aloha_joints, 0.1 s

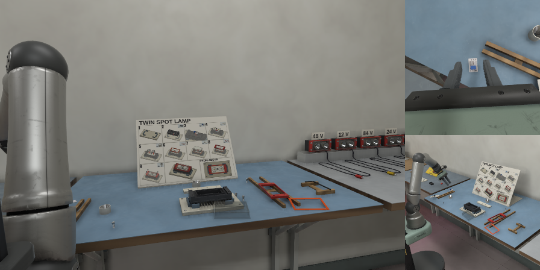R joints -3 18 35 105 -48 72 -63, 500 137 69, 29 -49 -82, -86 -50 0, 40. Torso joints 280. Base. Camera -323 -203 318, 98 -17 -13, -17 -98 -3
[-0.054, 0.322, 0.608, 1.839, -0.836, 1.260, -1.092, 0.36, 0.280, 0.000, 0.000, 0.000]

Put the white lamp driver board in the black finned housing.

[-0.055, 0.336, 0.600, 1.854, -0.850, 1.240, -1.075, 0.29, 0.280, 0.000, 0.000, 0.000]
